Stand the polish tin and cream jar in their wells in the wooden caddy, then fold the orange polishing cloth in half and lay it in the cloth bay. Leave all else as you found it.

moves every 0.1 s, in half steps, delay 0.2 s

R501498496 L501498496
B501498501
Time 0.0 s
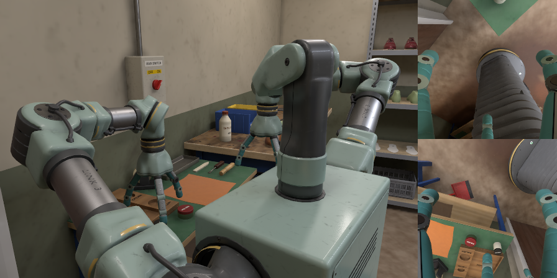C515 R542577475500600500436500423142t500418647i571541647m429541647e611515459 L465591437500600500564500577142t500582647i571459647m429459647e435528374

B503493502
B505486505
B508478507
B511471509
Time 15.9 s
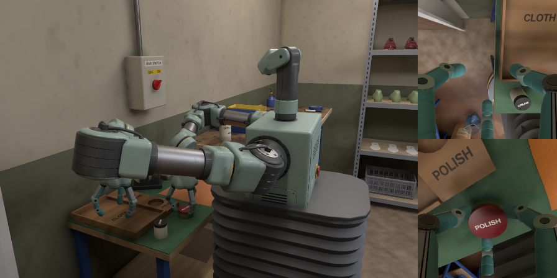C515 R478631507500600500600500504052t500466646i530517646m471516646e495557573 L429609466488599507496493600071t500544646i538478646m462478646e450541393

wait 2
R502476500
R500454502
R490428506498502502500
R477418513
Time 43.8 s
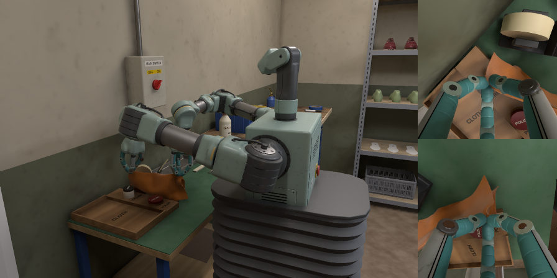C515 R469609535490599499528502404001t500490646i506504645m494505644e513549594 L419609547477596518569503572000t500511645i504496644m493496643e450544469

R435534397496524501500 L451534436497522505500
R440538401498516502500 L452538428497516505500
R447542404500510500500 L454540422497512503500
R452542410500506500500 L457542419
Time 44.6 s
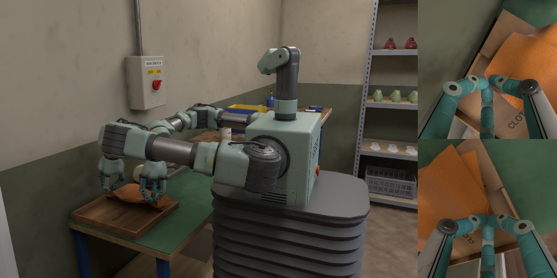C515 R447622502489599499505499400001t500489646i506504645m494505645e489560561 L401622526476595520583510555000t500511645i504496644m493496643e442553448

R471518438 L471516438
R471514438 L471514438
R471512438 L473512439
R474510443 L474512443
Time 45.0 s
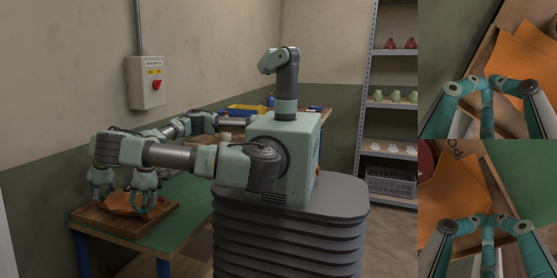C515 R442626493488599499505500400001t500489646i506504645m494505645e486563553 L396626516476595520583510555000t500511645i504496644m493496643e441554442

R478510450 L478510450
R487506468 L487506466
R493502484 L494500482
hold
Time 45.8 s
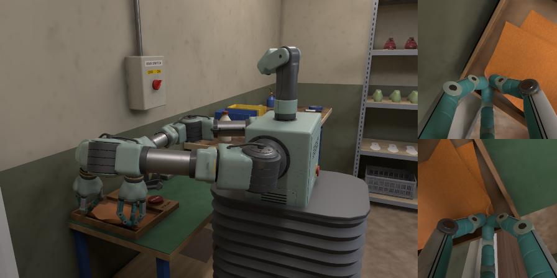C515 R436629481488599499505499400001t500489646i506504645m494505645e484565539 L390629505476595520583510555000t500511645i504496644m493496643e440557434

L504496501
R505498503 L503496503
hold
L503496503
hold
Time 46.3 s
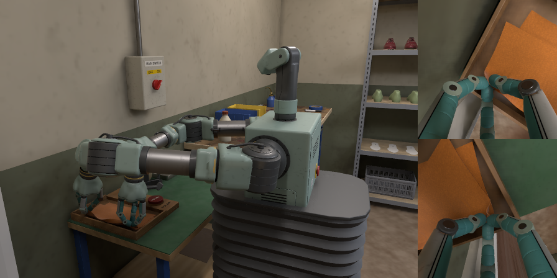C515 R436629481488599499505499400001t500489646i506504645m494505645e484565539 L390629505476595520583510555000t500511645i504496644m493496643e440556434

hold
R502496500
Rt500502499i499499499m500499500 Lt500495498i495504497m504503498
Rt500497500i504502501m495502501 Lt500501500i504499500m497499501
Rt500494500i508504501m492504501 Lt500505501i510496502m493496503
Ri508504501m493504501 Lt500506501i511495502m492496503
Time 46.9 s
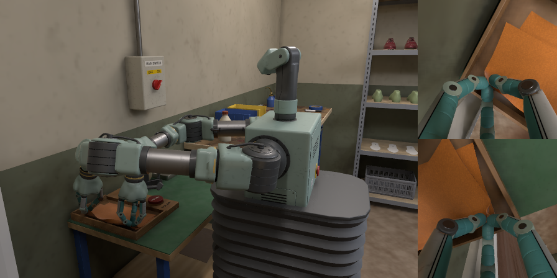C515 R436629481488599499505499400003t500489646i507504645m493505645e484565539 L390629505476595520583510555002t500512646i505496644m493496644e440556434

Ri505503501 Li508496502
R504494501t500496501i505503501m495502501 L504494501t500504500i505497501m495497501
R504476501t500495500i504503500m495502500 L506478499t500504500i504498500m496497500
R504456501t500496500m496502500 L509460498
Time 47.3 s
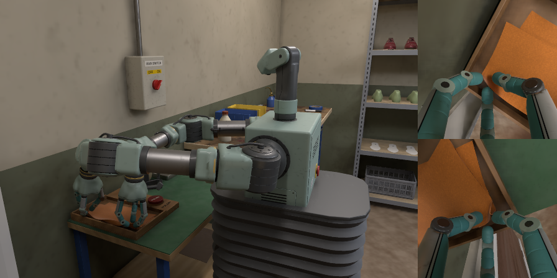C515 R436629481488599499505499400018t500483646i515508647m485509646e484565539 L390629505476595520583510555019t500518646i515491647m485492647e440556434

R507438504i502501500 L511444498i502499500m498499500
R514430509t500496500i504502500m496502500 L515436499t500504500i504498500m496498500
R532428521t500488500i511506500m490506500 L524432503t500512500i510494500m489494500
R553430538t500480500i517510500m483510500 L538430506t500520500i517490500m483490500
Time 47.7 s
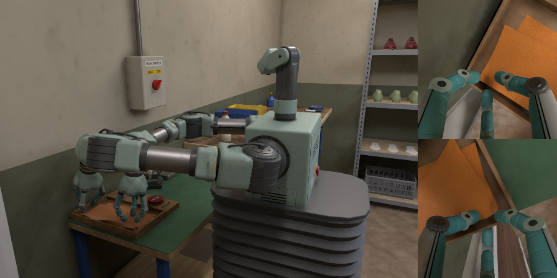C515 R436623481487599499505500400026t500479646i518510646m482511646e484561539 L390623505475595520583510555025t500521647i518490646m482490646e440554433

R578434556t500482500i516509500m484509500 L558426515t500518500i516491500m484491500
R596434568 L577422523
R606436575t500496500 L590420528i505497500
R606438575 L592422527
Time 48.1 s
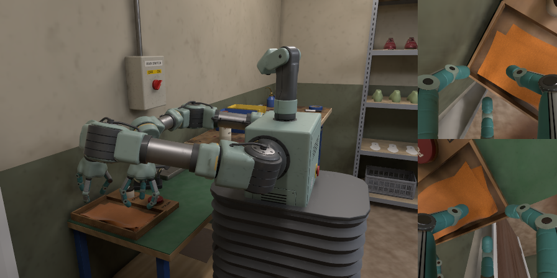C515 R447610489487599499505499400067t500458646i535520647m464520646e487552552 L398611506475595521583510555066t500542647i535480646m465480647e442544431

R594446566 L581432522
R575458551 L564446518
R548474533 L541466511
hold
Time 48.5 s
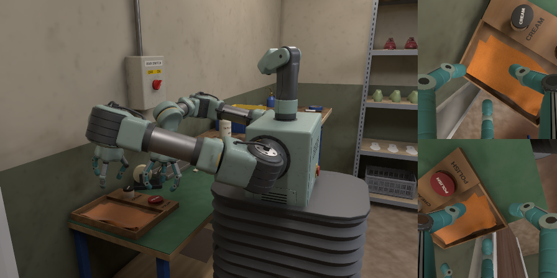C515 R462601499487599499505499400070t500457647i537521646m463521646e493546566 L411599510475595520583510555069t500543647i537479647m463479647e444535430

R509494506
hold
L502498500500502500500
L504496501
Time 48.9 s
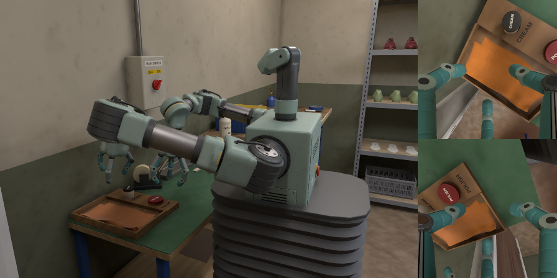C515 R465600502488599499505499400070t500457647i537521646m463521646e495545568 L414598511476595520583510555069t500543647i537479647m463479647e444534431

hold
hold
hold
hold
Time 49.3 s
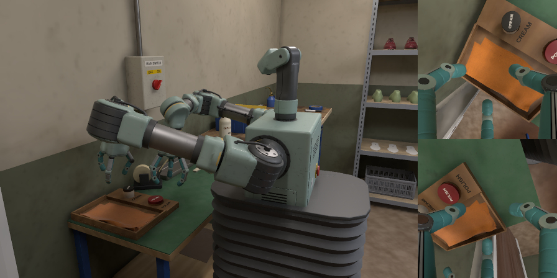C515 R465600502488599499505499400070t500457647i537521646m463521646e495545568 L414597511476595520584510554069t500543647i537479647m463479647e444534431

hold
hold
hold
hold
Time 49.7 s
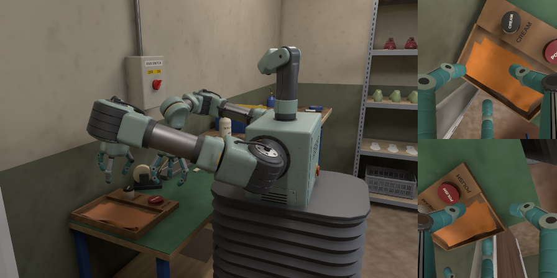C515 R465600502488599499505499400070t500457647i537521646m463521646e495545568 L414597511476595520584510554069t500543647i537479647m463479647e444534431

hold
hold
hold
hold
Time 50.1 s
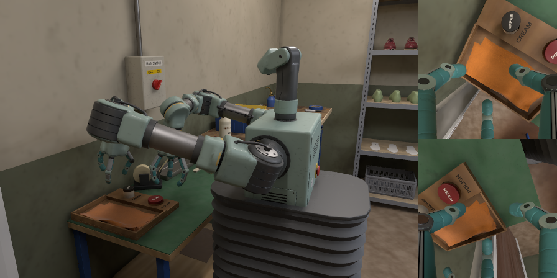C515 R465600502488599499505499400070t500457647i537521646m463521646e495545568 L414597511476595520584510554069t500543647i537479647m463479647e444534431

done
